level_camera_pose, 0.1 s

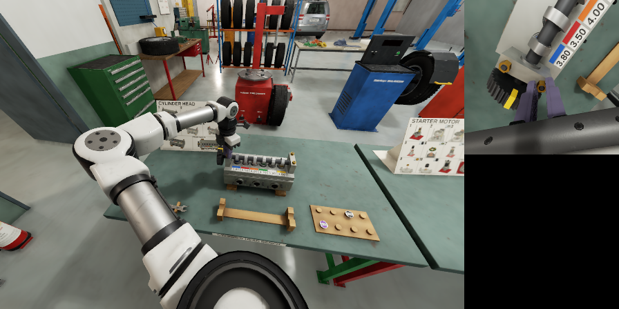R -19 481 502, 0 100 -1, 60 0 -80, 13. Base. Camera 1472, 0 69 72, 100 0 0
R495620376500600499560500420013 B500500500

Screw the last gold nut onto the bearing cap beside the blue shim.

R495620376500600500534500406000
